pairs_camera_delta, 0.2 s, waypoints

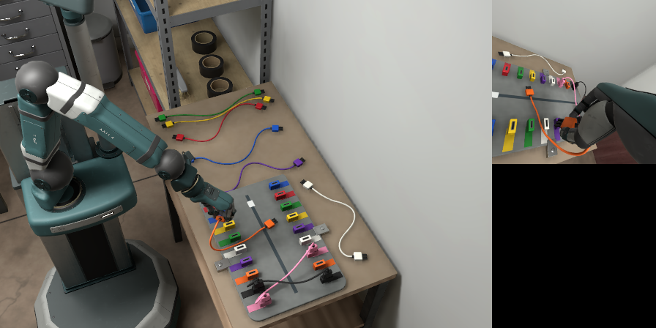R -68 144 1523, 4 63 78, 95 21 -22, 11, tips 17 29 124, 15 65 125, 6 45 62. Base. Camera 1434, 0 -65 -76

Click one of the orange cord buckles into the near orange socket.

position x=+8 y=+14 z=+13 rotation rx=-5.5 ry=-5.7 rz=-4.9 grip=-11 thumb thumb_x=+1 thumb_y=+13 thumb_z=-4 index index_x=+2 index_y=-13 index_z=-4 middle middle_x=+0 middle_y=+0 middle_z=-1 | base forward=+0 left=+0 turn_left=+0.0
